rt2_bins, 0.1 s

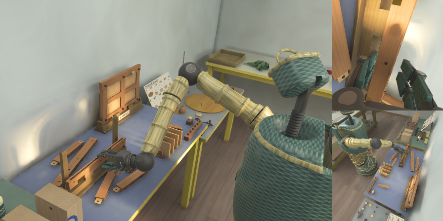R 795 126 111, 94 -1 -35, 35 -1 94, 52. Base. Camera 88 1049 995, 36 -81 -46, -89 -45 8

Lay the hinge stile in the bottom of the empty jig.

0 129 128 131 128 143 128 136 128 128 128
